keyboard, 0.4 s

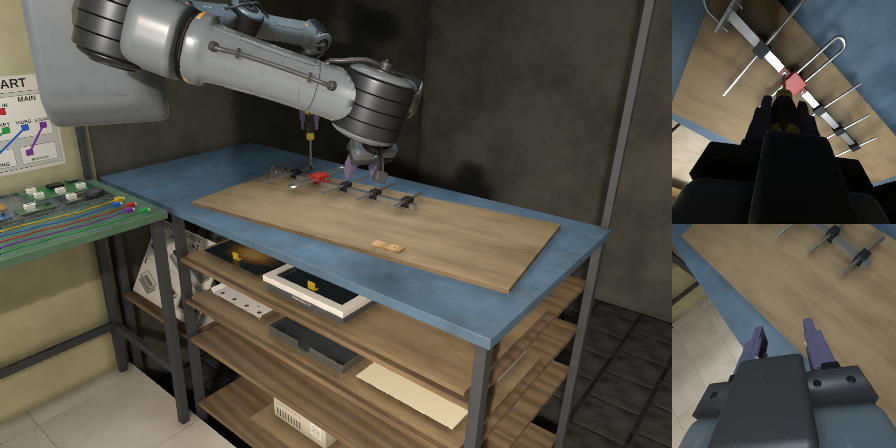R 55 357 1203, -22 71 67, 95 0 31, 50. L -85 361 1733, 0 100 0, 100 0 -7, 33. Base. Camera 568, 0 38 93, 100 0 0

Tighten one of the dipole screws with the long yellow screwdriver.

L> d1 f10 s2 x9
